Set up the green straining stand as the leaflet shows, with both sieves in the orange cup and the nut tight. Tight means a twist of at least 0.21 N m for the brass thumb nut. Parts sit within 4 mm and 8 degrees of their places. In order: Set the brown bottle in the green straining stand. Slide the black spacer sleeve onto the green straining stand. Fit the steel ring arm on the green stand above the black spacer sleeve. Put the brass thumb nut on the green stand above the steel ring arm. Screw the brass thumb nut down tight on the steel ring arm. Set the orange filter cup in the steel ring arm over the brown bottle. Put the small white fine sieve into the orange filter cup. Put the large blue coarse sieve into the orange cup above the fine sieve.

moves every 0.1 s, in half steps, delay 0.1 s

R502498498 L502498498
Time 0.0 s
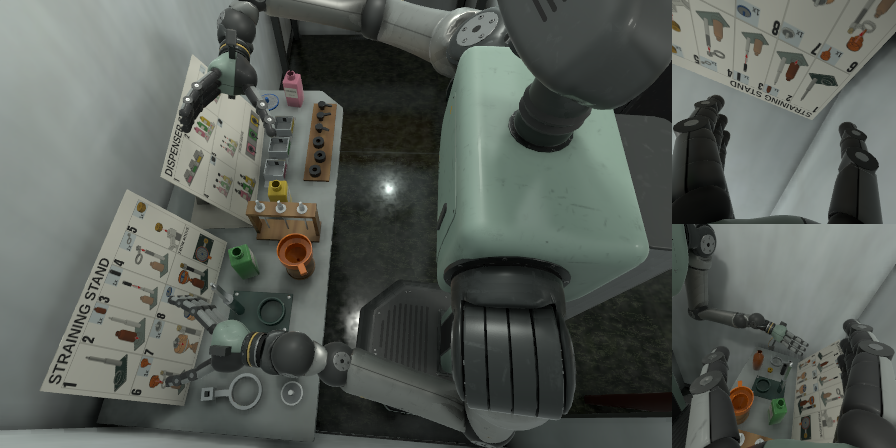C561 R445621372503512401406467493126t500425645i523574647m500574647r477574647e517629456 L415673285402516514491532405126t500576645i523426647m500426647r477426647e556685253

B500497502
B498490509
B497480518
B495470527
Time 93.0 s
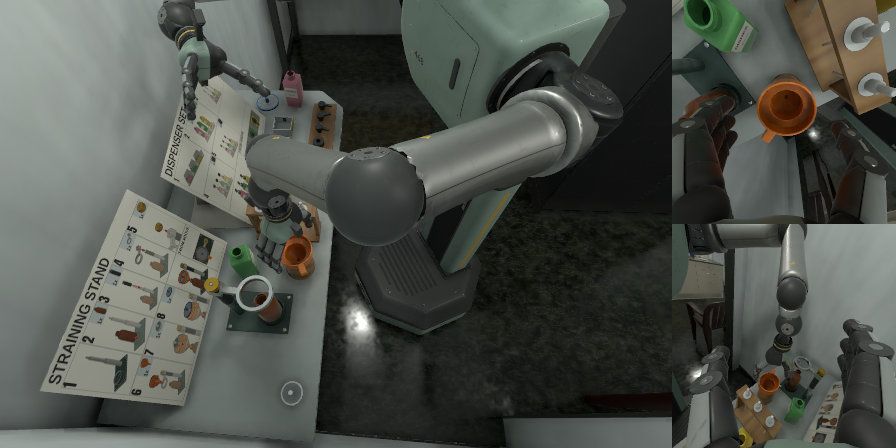C561 R441621389553512416422467446126t500425645i523574647m500574647r477574647e461629498 L463693346500600501564499577113t500566645i523436647m500435647r477435647e506576303

hold
hold
hold
L504510501t500495500i500502500m500503500r500503500
L506524503500502502500t500494500i500504500m500505500r500504500
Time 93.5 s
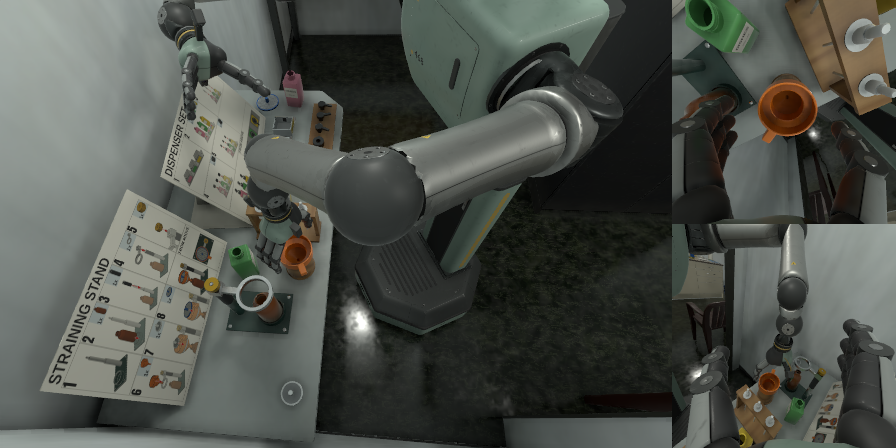C561 R441621389553512416422467446126t500425645i523574647m500574647r477574647e461629498 L462693346500600501564499577113t500566645i523436647m500435647r477435647e506576303

L506532503500504500500m500505500r500504500
L506534501i500504500m500505500r500504500
L504530501500502502500i500504500m500504500r500504500
L506526501t500499500i500504500r500504500
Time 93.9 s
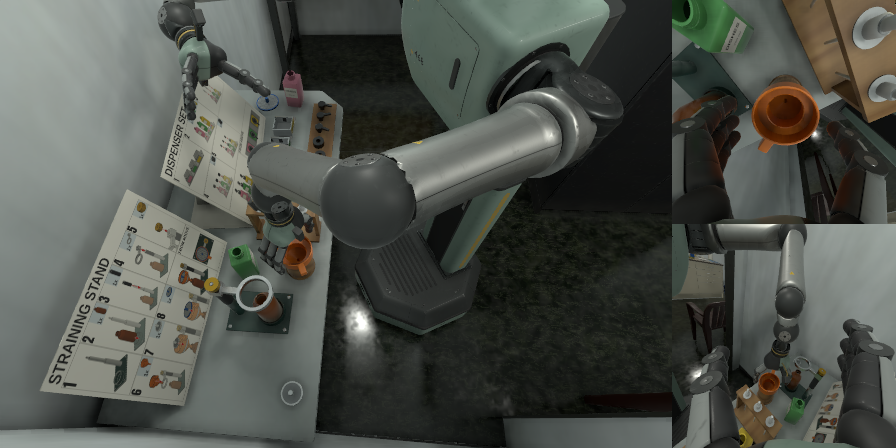C561 R441621389553512416422467446126t500425645i523574647m500574647r477574647e461629498 L463699346501600500565499576103t500561645i523439647m500440647r477439647e504580304

L504520499t500498500
L502514498500500500500i500501500m500502500r500501500
L502508498t500491501i500504500m500506500r500505500
Lt500499500i500501500m500501500r500501500
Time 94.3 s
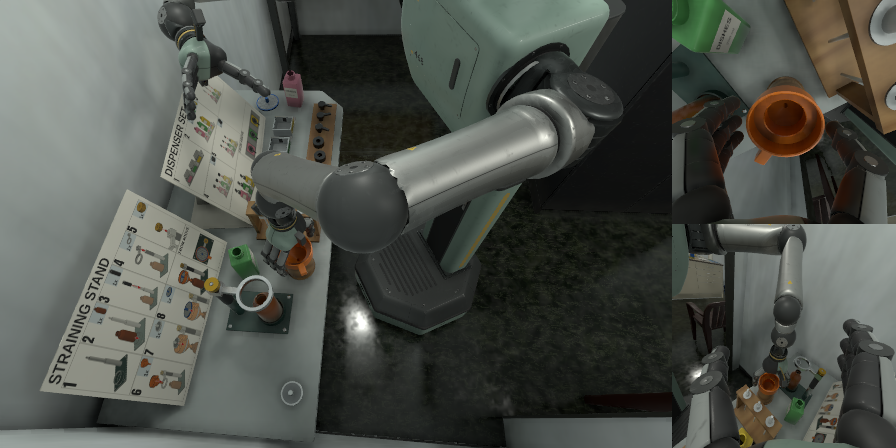C561 R441621389553512416422467446126t500425645i523574647m500574647r477574647e461629498 L463704347500600500566500575099t500559645i523443647m500443647r477443647e503584304

Lt500496500i500502500m500502500r500503500
Lt500503499i500499500m500497500r500498500
L504500501t500501500i500501500m500502500r500501500
Lt500498500i500504500m500505500r500504500
Lt500493500i500508500m500509500r500508500
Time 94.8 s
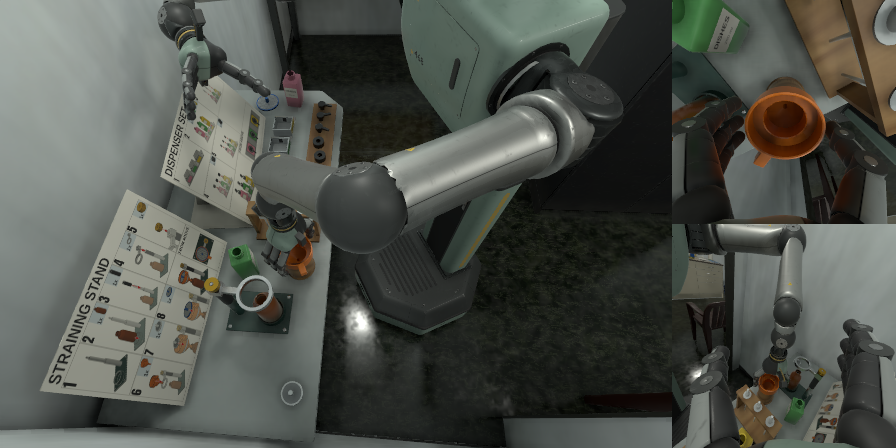C561 R441621389553512416422467446126t500425645i523574647m500574647r477574647e461629498 L463705347500600500566500575093t500557645i523445647m500446647r477445647e503584304

L502500498t500490500i500511500m500511500r500511500
Lt500490500i500511500m500510500r500511500
Lt500499500i500499500m500502500r500500499
Lt500490500i500501500m500507500r500501500
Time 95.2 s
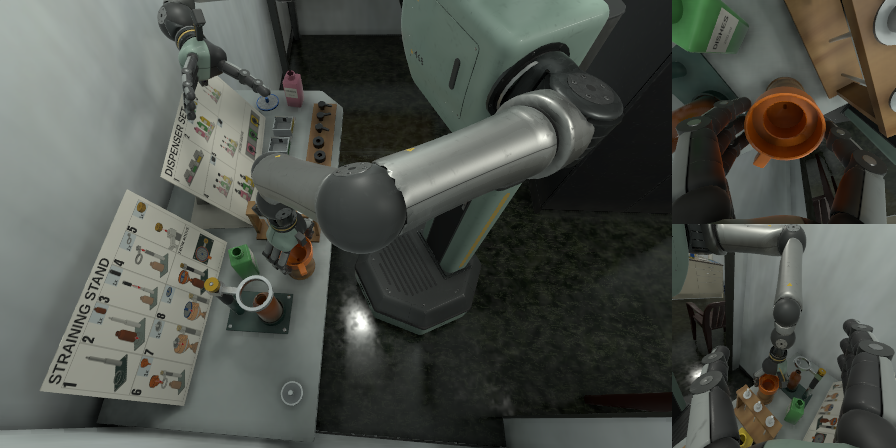C561 R441621389553512416422467446126t500425645i523574647m500574647r477574647e461629498 L463705347500600500566500575083t500552645i523456647m500452646r477455647e503584304

Lt500480499i500505500m500512500r500506500
Lt500477499i500509500m500513500r500509500
Lt500475497i500512499m500519499r500513499
Lt500475497i500512499m500521499r500514499
L504496499
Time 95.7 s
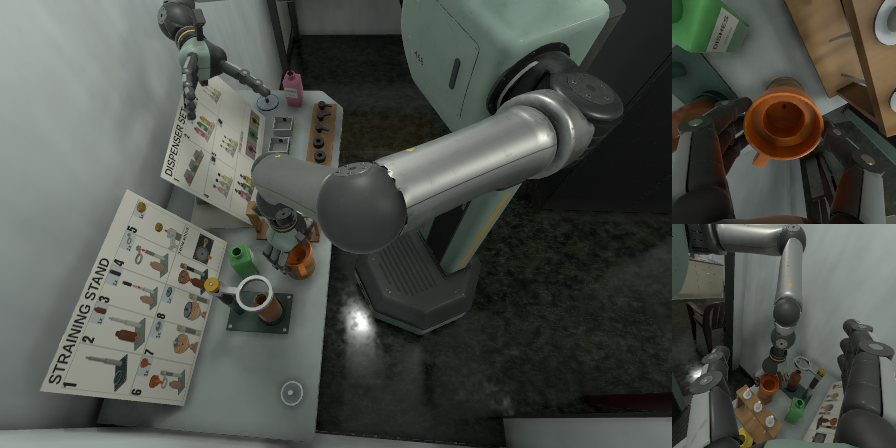C561 R441621389553512416422467446126t500425645i523574647m500574647r477574647e461629498 L463705347500600500566500575079t500549645i523457647m500452647r477456647e503584304

L504482501
L502462500
L504440501
L504422499
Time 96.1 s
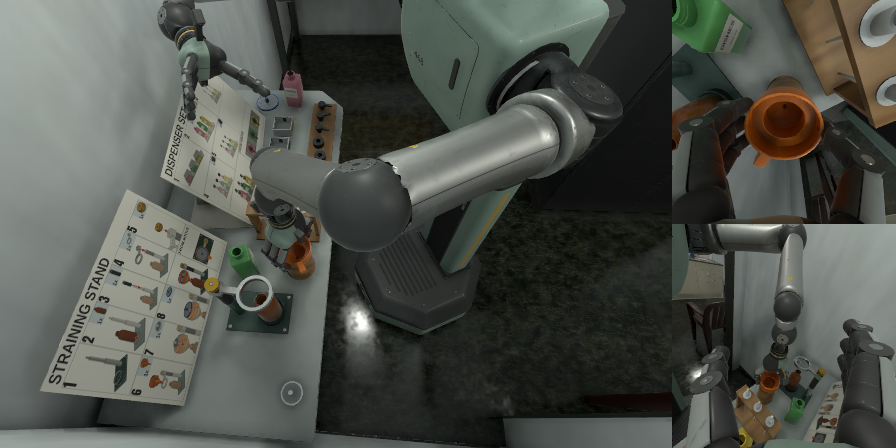C561 R441621389553512416422467446126t500425645i523574647m500574647r477574647e461629498 L463700347500600500566500576078t500549645i523457647m500452647r477456647e504582304

L502406498500494500500
L503402496500484500500
L499416490500466500500
L494440483500448500500
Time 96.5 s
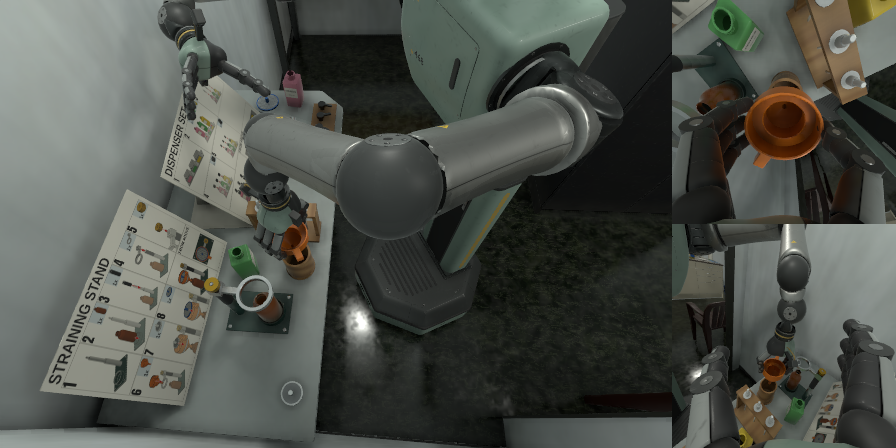C561 R441621389553512416422467446126t500425645i523574647m500574647r477574647e461629498 L463680346499600500559500581078t500549645i523458647m500452647r477456647e509570301

L491456480502440500500
L491462477502436500500
L492464475500436500500
L491464477500438500500
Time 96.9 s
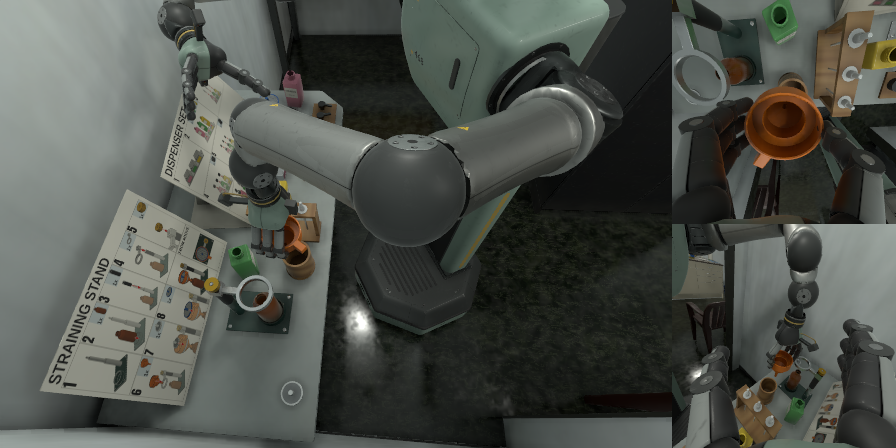C561 R441621389553512416422467446126t500425645i523574647m500574647r477574647e461629498 L460671342500600500517500599078t500549645i523458647m500452647r477456647e513567298

L492464475500436500500e507494495
L492466475500436500500e507492497
L490468474500438502500
L488468472500438502500
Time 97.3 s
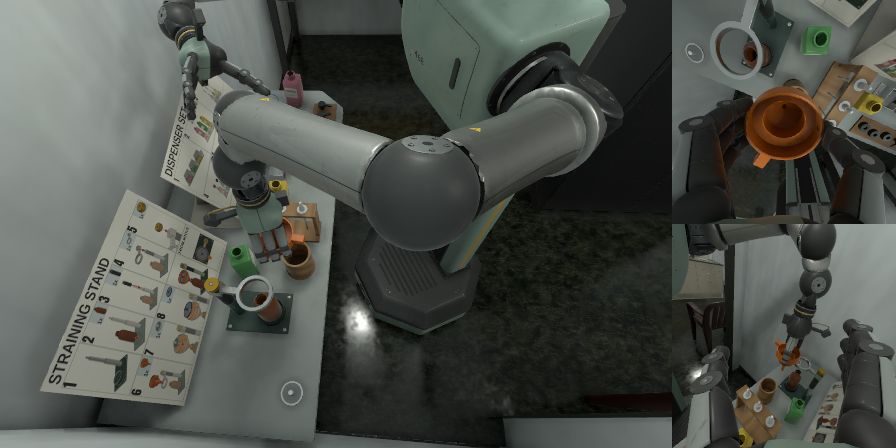C561 R441621389553512416422467446126t500425645i523574647m500574647r477574647e461629498 L457663336500600500469500595078t500549645i523458647m500452647r477456647e515565296

L488472470500438500500e504490503
L489474466500436500500e505482507
L489476466500440502500e504492503
L487478464500438502500
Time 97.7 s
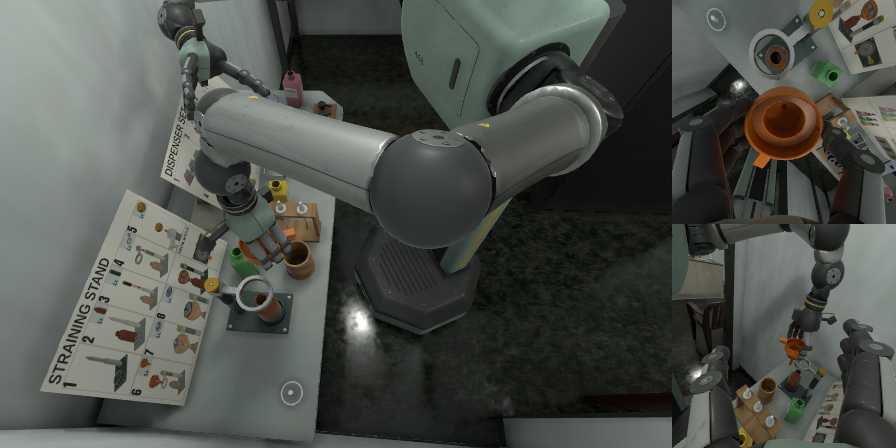C561 R441621389553512416422467446126t500425645i523574647m500574647r477574647e461629498 L454658331500600500433500574078t500549645i523458647m500452647r477456647e517563296

L485486463502436500500e497494508
L483494461502436500500e495494509
L483500461500438502500
L485508463500438502500
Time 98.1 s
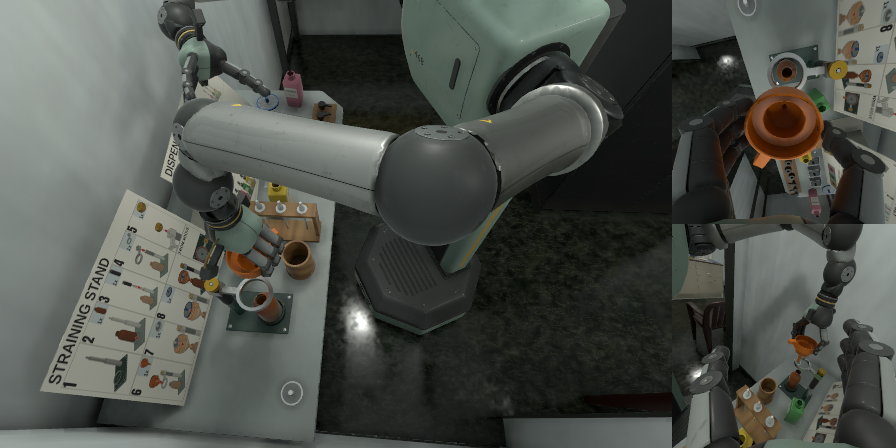C561 R441621389553512416422467446126t500425645i523574647m500574647r477574647e461629498 L450655322500600500404500529078t500549645i523458647m500452647r477456647e518562296

L488518470500440502500
L494526475500444500500
L494530483500448500500
L497532490500454502500
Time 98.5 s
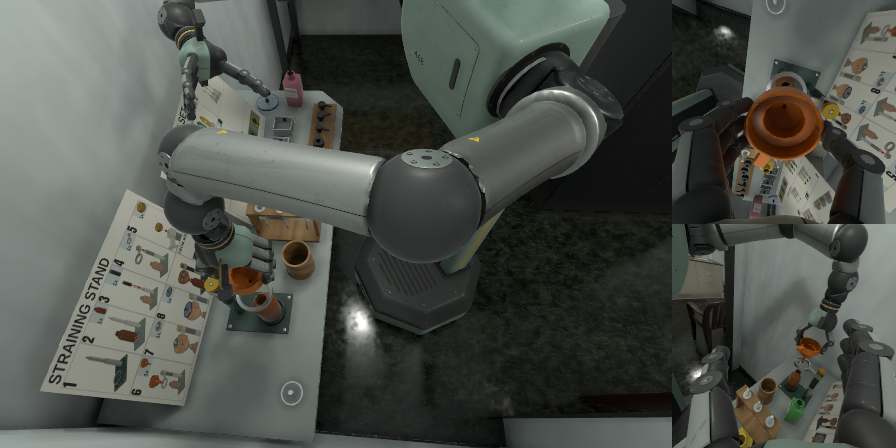C561 R441621389553512416422467446126t500425645i523574647m500574647r477574647e461629498 L446660316500600500401500485078t500549645i523458647m500452647r477457647e516567294

L501536494500466502500
L503538496500476500500
L503532496500486500500
L502524498
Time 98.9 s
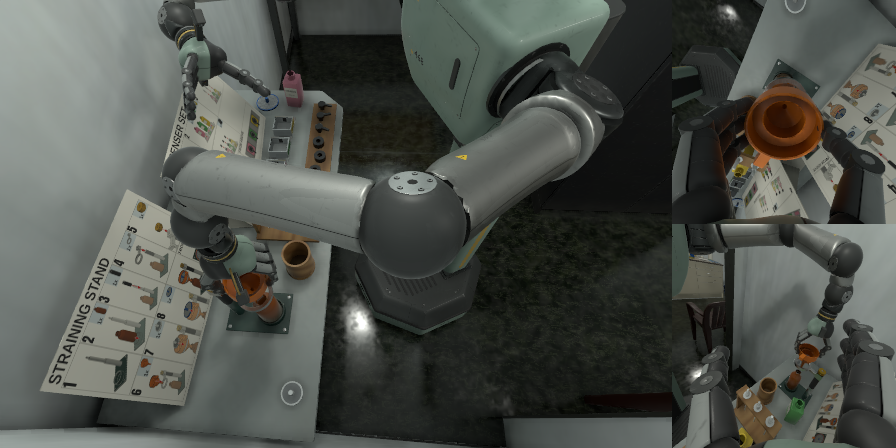C561 R441621389553512416422467446126t500425645i523574647m500574647r477574647e461629498 L446667315500600500407500463078t500549645i523458647m500452647r477457647e514574293

hold
L504502501
hold
hold
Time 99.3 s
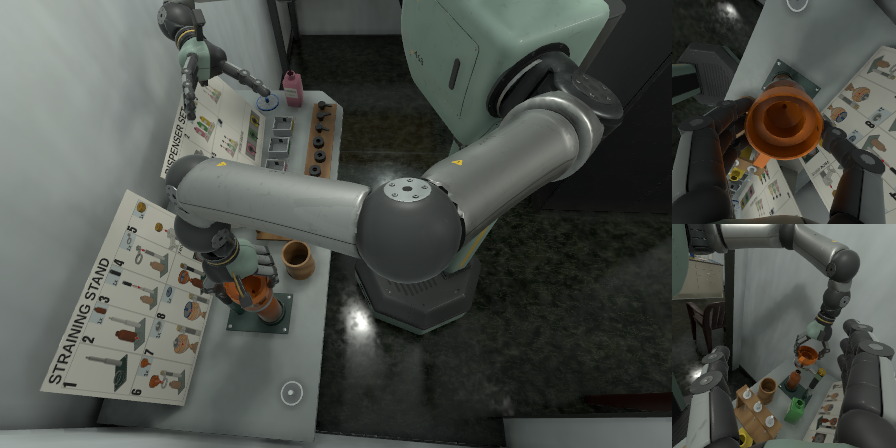C561 R441621389553512416422467446126t500425645i523574647m500574647r477574647e461629498 L446671315500600500408500461078t500549645i523458647m500452647r477457647e514576293

hold
L504500499500502500500
L505504497502506498500
L505508495502508498500
L505508495502510498500
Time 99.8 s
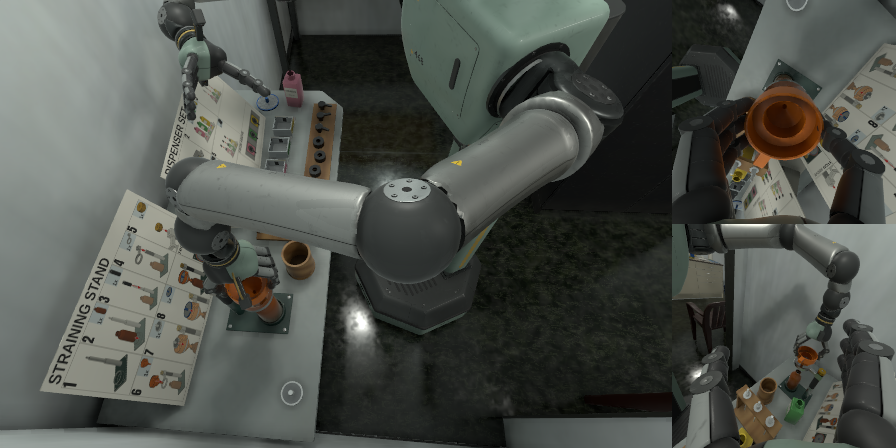C561 R441621389553512416422467446126t500425645i523574647m500574647r477574647e461629498 L446671314501600501407501464078t500549645i523458647m500452647r477457647e513576293

L505506495502508498500
L505508497502506498500
L505508497
L502508498
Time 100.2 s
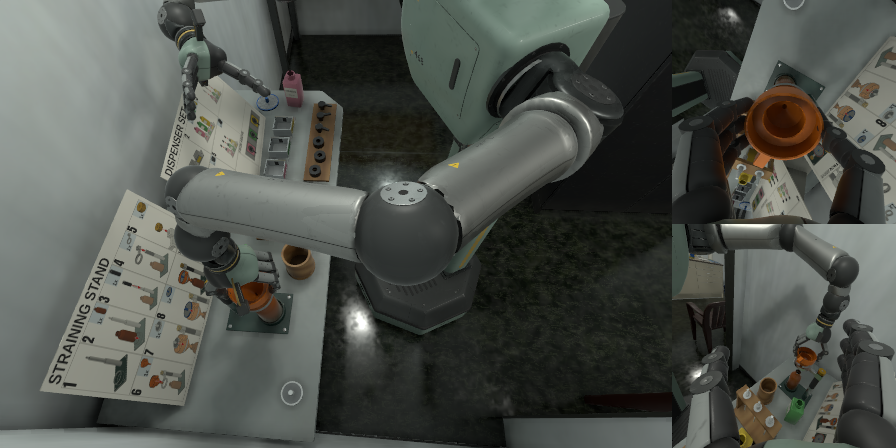C561 R441621389553512416422467446126t500425645i523574647m500574647r477574647e461629498 L446673313503600502405503469078t500549645i523458647m500452647r477457647e513577293

L502508500
L504510501
L504510501
L504510499
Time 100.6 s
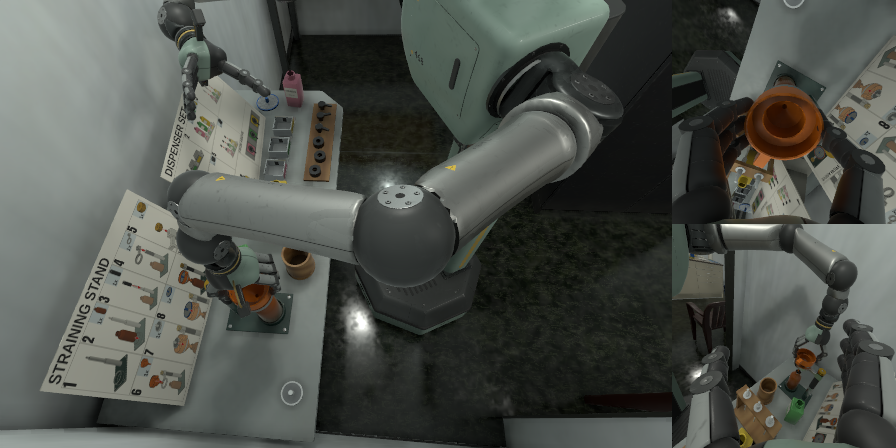C561 R441621389553512416422467446126t500425645i523574647m500574647r477574647e461629498 L446676313503600502405503469078t500549645i523458647m500452647r477457647e513578293

L504508499498500500500
L504508501
L502508500498500502500
L502508500498500502500
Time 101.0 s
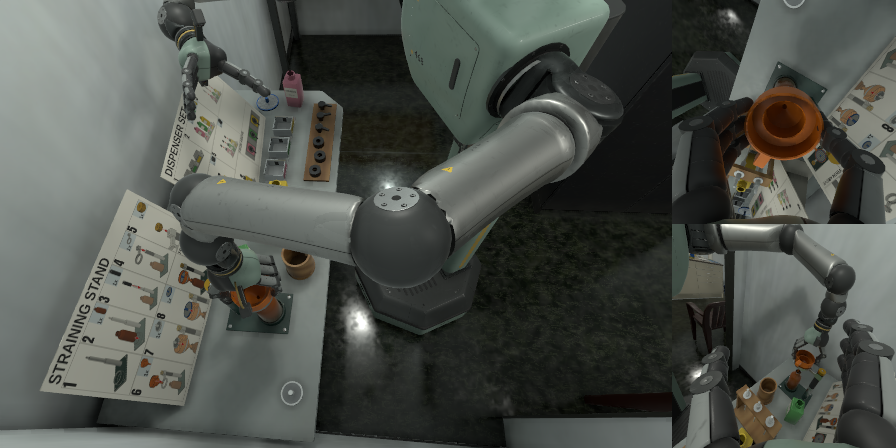C561 R441621389553512416422467446126t500425645i523574647m500574647r477574647e461629498 L446678313503600501405503469078t500549645i523458647m500452647r477457647e512580293

L504508501498500502500
L504510503498500500500
L504506501498500500500
hold
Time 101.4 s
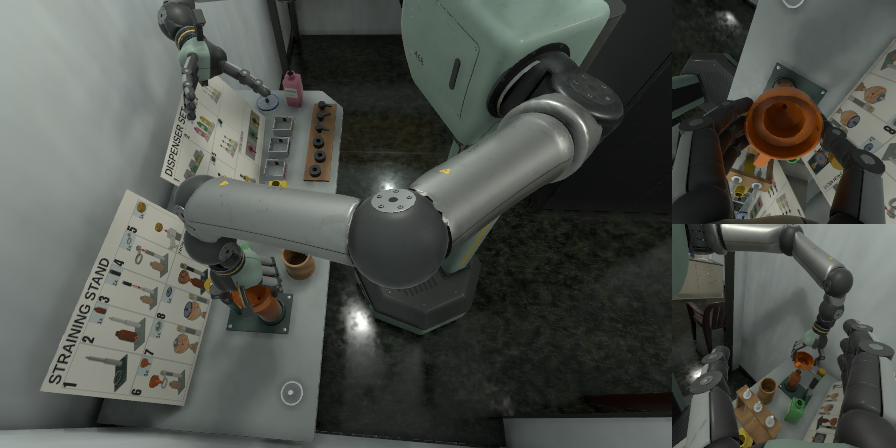C561 R441621389553512416422467446126t500425645i523574647m500574647r477574647e461629498 L446680314502600500405502469078t500549645i523458647m500452647r477457647e511581293

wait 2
L504498503
L503500507
L503500508500498500500
L505498511
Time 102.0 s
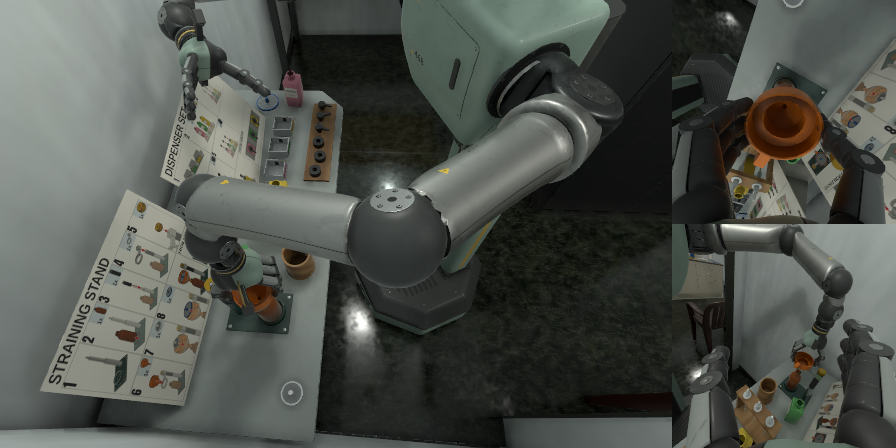C561 R441621389553512416422467446126t500425645i523574647m500574647r477574647e461629498 L446680314502600499405502469078t500549645i523458647m500452647r477457647e511581293

L504498513500498500500
L504498515
L504500517502498500500
L505500519
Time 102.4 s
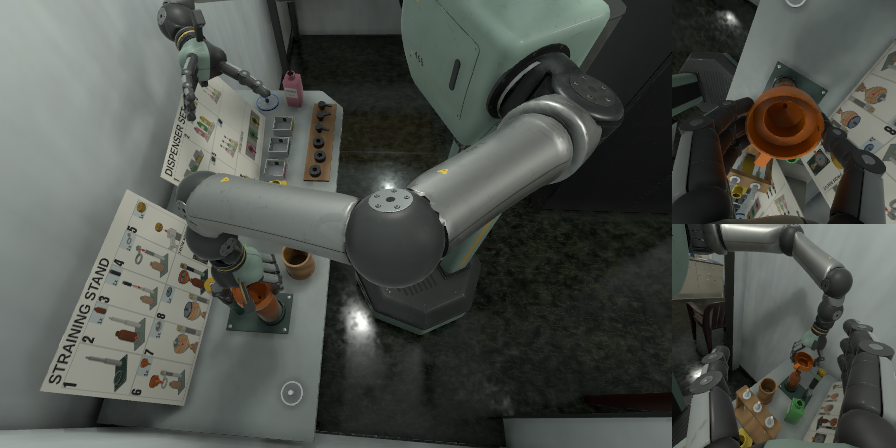C561 R441621389553512416423467446126t500425645i523574647m500574647r477574647e461629498 L446680315502600498406501467078t500549645i523458647m500453647r477458647e511581294

L505500519
L504500517t500474497i500508499m500517498r500509499
hold
hold
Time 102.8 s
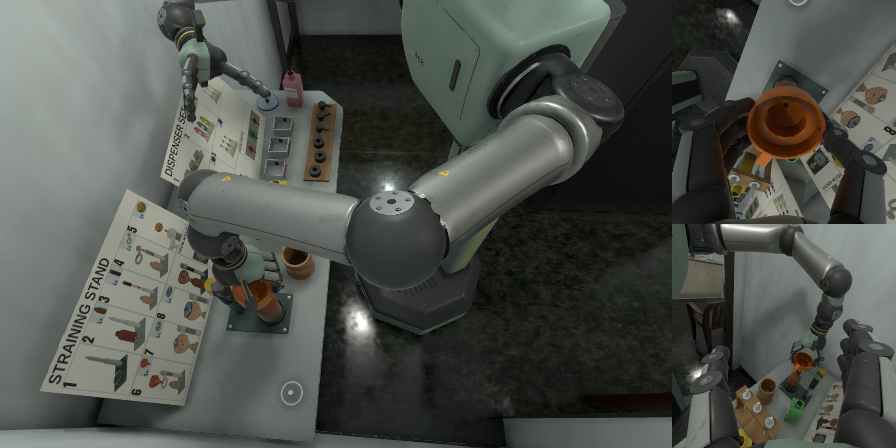C561 R441621388553512416423467446126t500425645i523574647m500574647r477574647e461629498 L447680316502600499406501466078t500550645i523459647m500455647r477459647e511581294

L503500519e490500511
L503500523e492496511
Le493500509
hold
